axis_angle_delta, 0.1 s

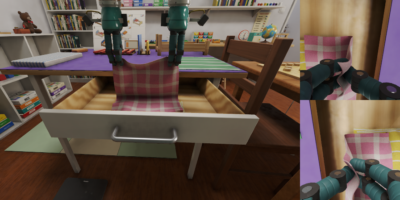R 615 -52 832, 9 0 -100, -100 0 -9, 0, tips 0 -2 145, 12 8 144, -12 5 147. L 614 134 832, 9 1 -100, 100 1 9, 0, tips 0 -2 143, 12 -9 145, -12 -10 145. Base. Head 3 29. Camera 184 5 918, 88 4 -48, 5 -100 0

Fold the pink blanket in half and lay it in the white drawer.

right position: 0.2 0.0 -1.5; rotation: 0.05 -1.00 0.00 0.5; thumb: 0.0 2.5 -1.7; index: 0.0 -1.6 -0.8; middle: 0.0 -2.4 -1.3
left position: 0.3 0.0 -1.4; rotation: 0.05 -1.00 0.00 1.0; thumb: 0.0 -2.1 -1.4; index: 0.0 1.7 -0.8; middle: 0.0 1.7 -0.8
base: 0.0 0.0 0.0
head: 0.0 -0.1
